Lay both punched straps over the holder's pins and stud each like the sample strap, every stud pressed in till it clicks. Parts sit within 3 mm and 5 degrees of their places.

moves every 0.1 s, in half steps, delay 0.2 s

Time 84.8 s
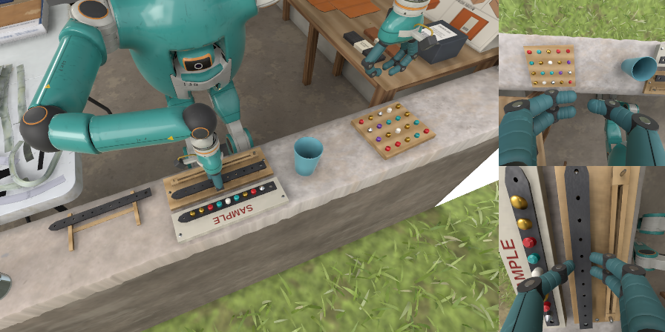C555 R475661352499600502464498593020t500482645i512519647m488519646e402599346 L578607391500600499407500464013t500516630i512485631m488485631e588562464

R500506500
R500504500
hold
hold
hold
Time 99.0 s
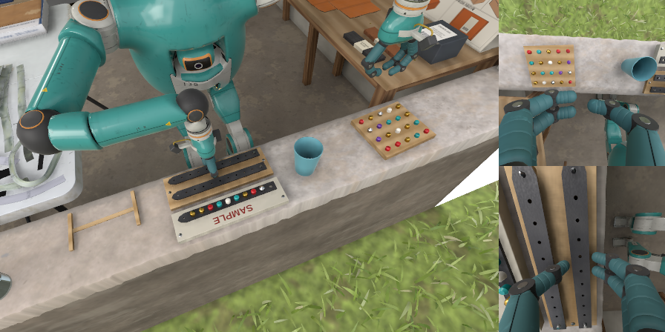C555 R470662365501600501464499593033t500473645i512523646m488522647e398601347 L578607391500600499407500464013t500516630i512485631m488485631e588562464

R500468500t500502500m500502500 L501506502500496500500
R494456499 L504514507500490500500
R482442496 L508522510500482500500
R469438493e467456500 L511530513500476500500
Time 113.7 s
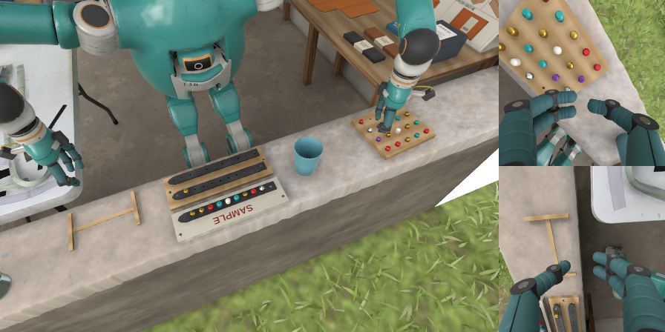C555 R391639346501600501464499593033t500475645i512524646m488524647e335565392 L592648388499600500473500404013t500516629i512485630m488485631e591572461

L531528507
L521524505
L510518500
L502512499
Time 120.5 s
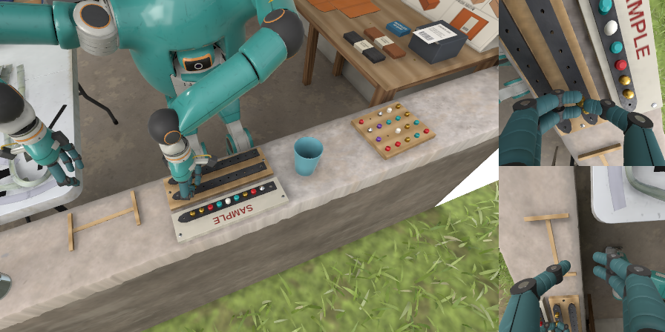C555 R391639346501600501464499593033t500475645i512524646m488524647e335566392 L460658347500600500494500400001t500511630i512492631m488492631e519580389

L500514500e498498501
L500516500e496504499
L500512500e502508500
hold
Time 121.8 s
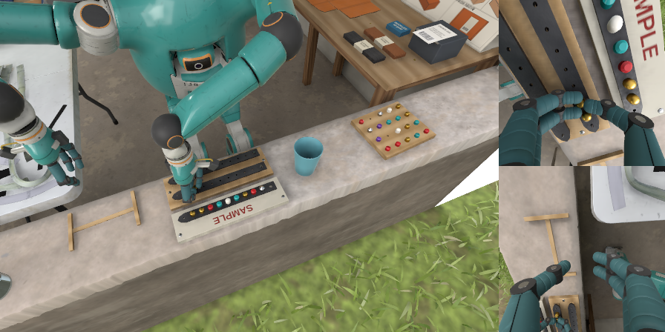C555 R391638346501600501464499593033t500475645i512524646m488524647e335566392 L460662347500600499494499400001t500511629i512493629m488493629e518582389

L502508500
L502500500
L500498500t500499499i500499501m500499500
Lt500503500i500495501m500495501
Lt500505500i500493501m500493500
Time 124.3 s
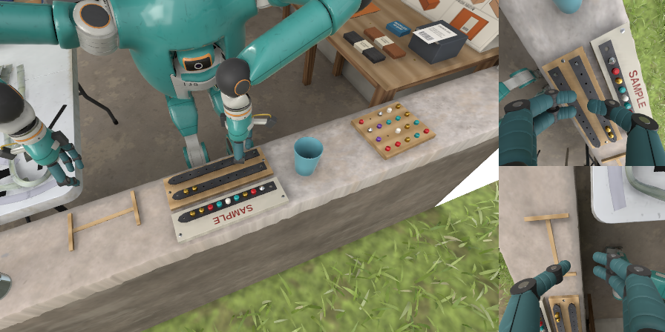C555 R391639346501600501464499593033t500475645i512524646m488524647e335565392 L497642364499600500488500401013t500516629i512485631m488485631e556565406

L594488545502510500500e566492577
L592490545502508500500e559494580
L592492545502508499500e554498583
L594498545502506499500
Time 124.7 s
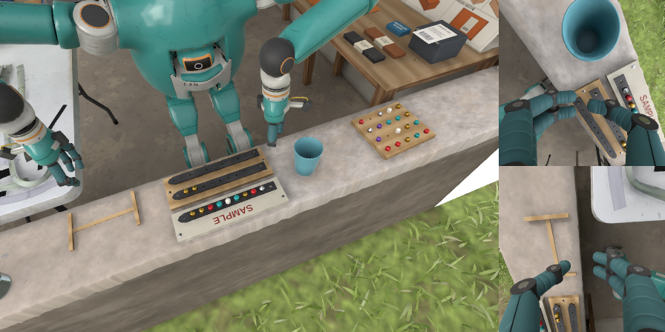C555 R391639346501600501464499593033t500475645i512524646m488524647e335565392 L518639373500600499481499402013t500516629i512485631m488485631e573564422

L594502545500506500500
L592508545500506500500
L592514545
L593520543502502500500
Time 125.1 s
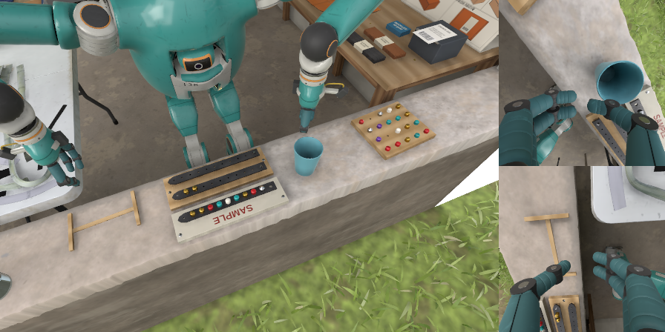C555 R391639346501600501464499593033t500475645i512524646m488524647e335566392 L539638383500600500476500403013t500516629i512485631m488485631e584565442

L591524542500502500500
L591528542500502498500
L585528539500502498500
L576530535
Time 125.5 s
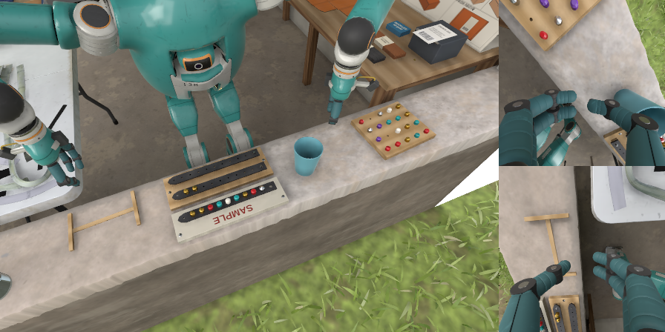C555 R391639346501600501464499593033t500475645i512524646m488524647e335566392 L559643393499600500473500404013t500516629i512485631m488485631e590569460

L566530532500502500500
L557528526
L544526521
L532526514
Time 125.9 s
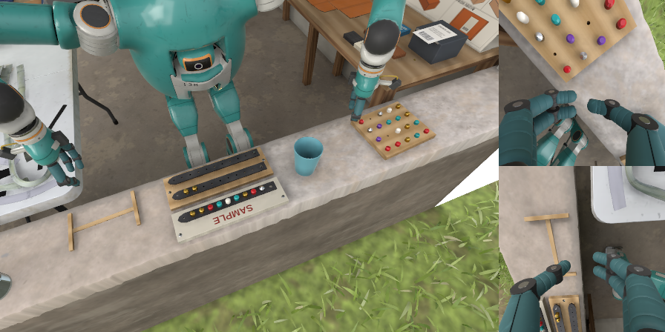C555 R391639346501600501464499593033t500475645i512524646m488524647e335566392 L576649401500600500472500404013t500516629i512485631m488485631e591571472

L522524509
L511520505
L503514503
hold
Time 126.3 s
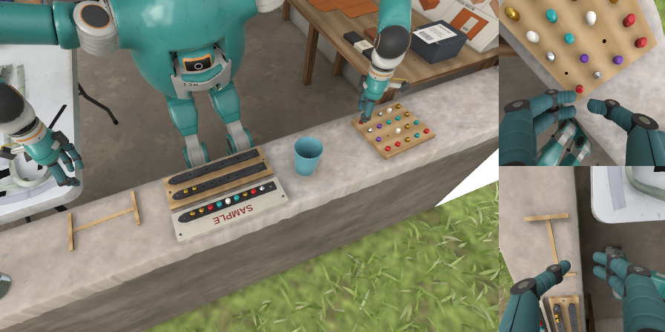C555 R391639346501600501464499593033t500475645i512524646m488524647e335566392 L584655404500600500472500404013t500516629i512485631m488485631e591572475

hold
hold
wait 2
L500508498
L500516498e500496492
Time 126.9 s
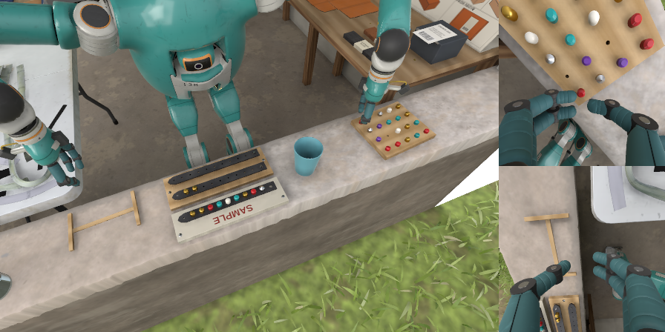C555 R391639346501600501464499593033t500475645i512524646m488524647e335566392 L585657405500600500472500404013t500516629i512485631m488485631e591573475

L500522500
L500524500
L500522500
L500514498t500496500i500505500m500504500
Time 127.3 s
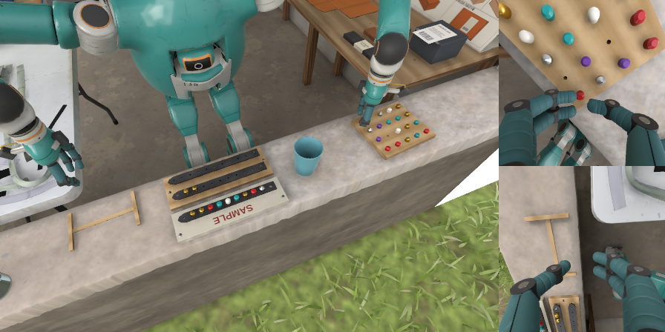C555 R391639346501600501464499593033t500475645i512524646m488524647e335565392 L585660404500600500472500404013t500516629i512485631m488485631e591572474

L500508500m500505500
Lt500496500i500505500m500505500
Lt500496500i500505500m500505500
Li500505500m500505500
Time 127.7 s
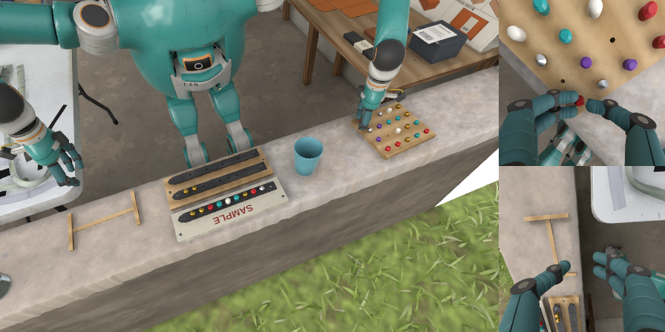C555 R391639346501600501464499593033t500475645i512524646m488524647e335565392 L585663404500600500472500404007t500513629i512488631m488488631e591573472

Lt500499500i500505500m500505500
L500502500t500499498i500502498m500501498
Lt500499498i500501498m500501498
hold
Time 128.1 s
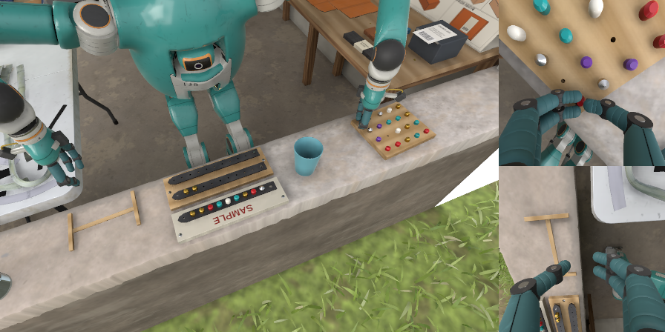C555 R391639346501600501464499593033t500475645i512524646m488524647e335565392 L585663404500600500472500404001t500511630i512492632m488492632e591573472

L500492500
L500484500t500498499i500502499m500502499
L495470497
L487460495
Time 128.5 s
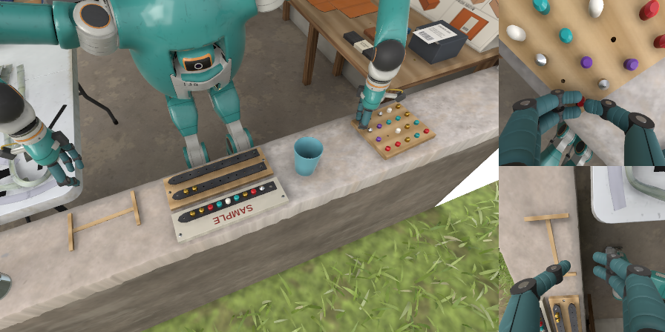C555 R391639346501600501464499593033t500475645i512524646m488524647e335565392 L585663404500600500472500404002t500511629i512492631m488492631e591573472

L468454488
L449452480500498500500
L431454471
L420458466502496500500
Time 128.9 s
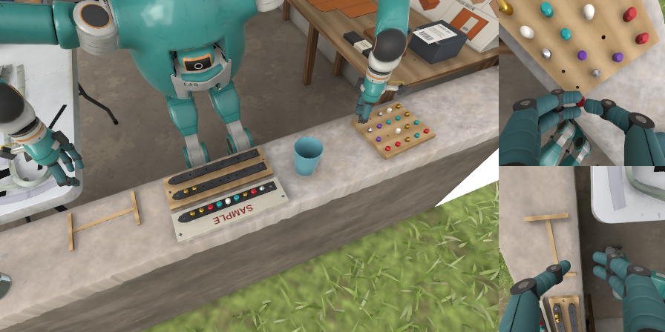C555 R391639346501600501464499593033t500475645i512524646m488524647e335565392 L581655403500600500472500404002t500511629i512492631m488492631e591572474

L414462465502496500500e493480443
L412468464500496500500
L410472462500494500500
L411478460500494500500
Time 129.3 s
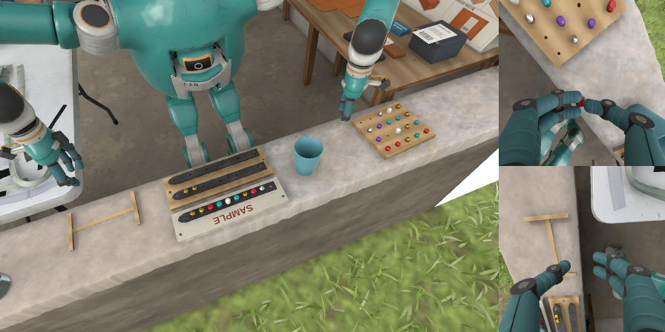C555 R391639346500600501464499593033t500475645i512524646m488524647e335566392 L564645396500600500474500403002t500511629i512492631m488492631e590569464

L411482458500494500500
L409486460500494502500
L409492458500492502500e463486415
L410498456500492500500e455484413
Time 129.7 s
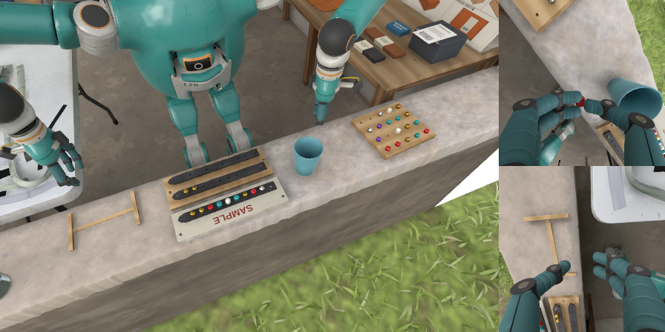C555 R391639346500600501464499593033t500475645i512524646m488524647e335566392 L544640388501600500479500402002t500511629i512492631m488492631e586566447

L410502456500492500500e452492417
L410506456500492500500e446498417
L412510454498492500500e441504420
L412516454498494501500e436506425
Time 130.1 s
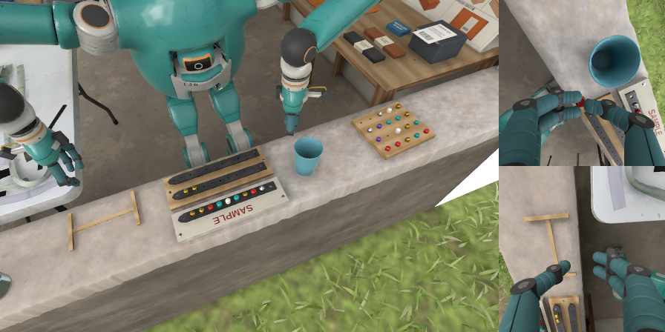C555 R391639346500600501464499593033t500475645i512524646m488524647e335566392 L523639378500600501484501401002t500511629i512492631m488492631e577563428

L412520454500494502500e432508430
L412520454500494500500
L412522454498496500500
L414522455498496500500
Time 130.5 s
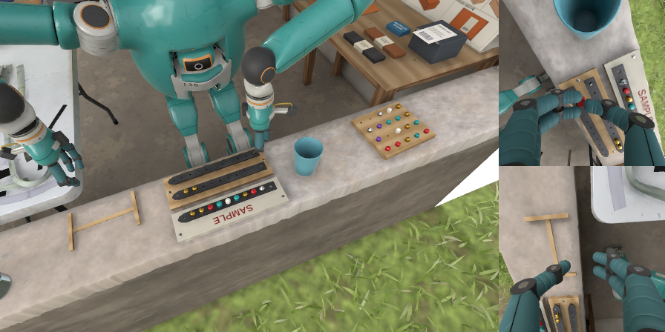C555 R391639346500600501464499593033t500475645i512524646m488524647e335566392 L504642368500600501490501401002t500511629i512492631m488492631e562564411

L416520455
L420520458498498501500
L428522464498498501500
L440522469
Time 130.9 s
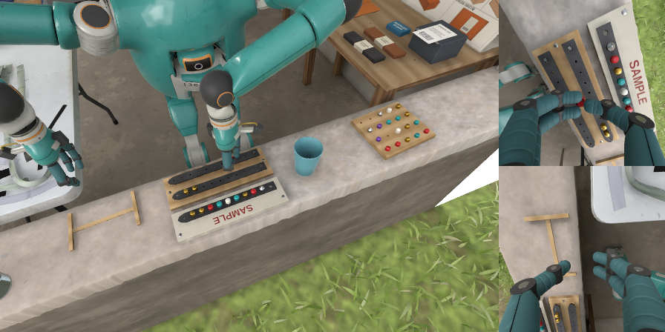C555 R391639346500600501464499593033t500475645i512524646m488524647e335566392 L484647358501600501493501400002t500511629i512492631m488492631e545569398

L449524473e445518481
L458524478e452514484
L473526485500498500500
L484526490
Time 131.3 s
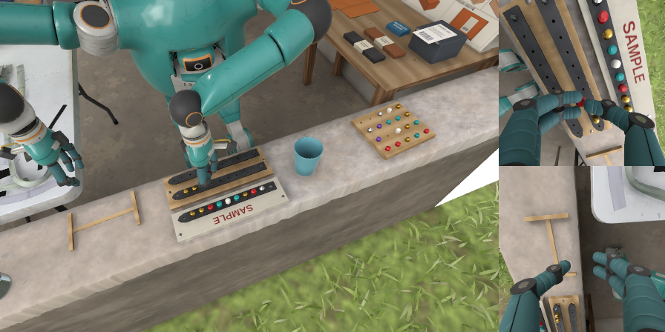C555 R391639346500600501464499593033t500475645i512524646m488524647e335566392 L470652351500600500494500400001t500511629i512492631m488492631e530574392

L493518494
L498512500
L500506500
L500502500498500500500
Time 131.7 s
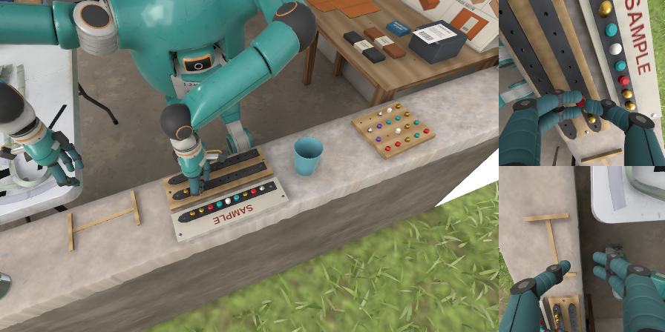C555 R391639346500600501464499593033t500475645i512524646m488524647e335566392 L466657349500600501495501400001t500511629i512492631m488492631e525578390

hold
hold
hold
L502502500
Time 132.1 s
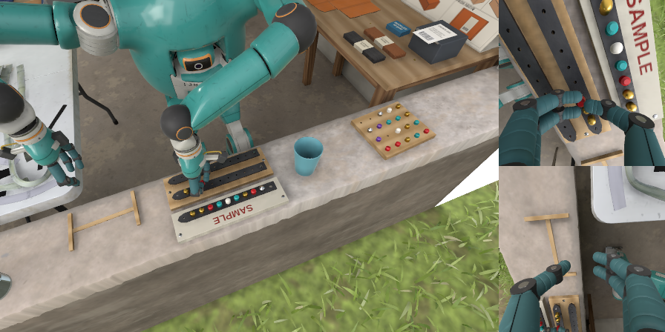C555 R391639346501600501464499593033t500475645i512524646m488524647e335566392 L466658349500600500495500400001t500511629i512492631m488492631e525578390

L502506500
L500510498
L499510498
L500514500
L500516502
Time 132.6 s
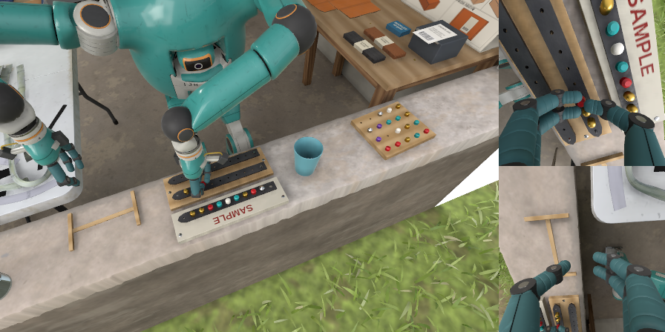C555 R391639346501600501464499593033t500475645i512524646m488524647e335566392 L466659349500600500495500400001t500511629i512492631m488492631e525579390

L500510500
hold
hold
L500512500
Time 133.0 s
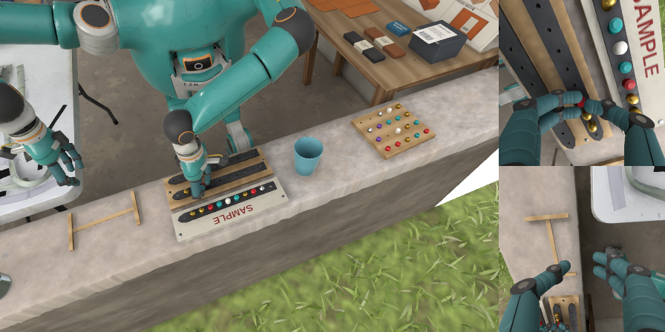C555 R391639346501600501464499593033t500475645i512524646m488524647e335566392 L466661349500600500495500400001t500511629i512492630m488492630e524580390

L500518500
L500520500
L501522502
hold
